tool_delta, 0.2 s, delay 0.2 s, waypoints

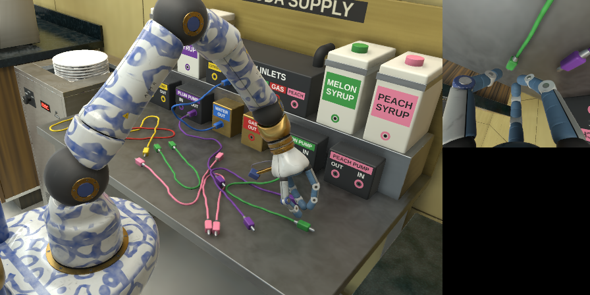R 231 591 780, 42 85 -31, 63 -3 77, 21, tips 0 -35 146, 9 5 147, -8 5 147. Base. Camera 648, 2 49 87, 100 -4 0

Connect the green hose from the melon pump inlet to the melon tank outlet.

R517495529497500498499t500500500i500499499m500500500 B500500500
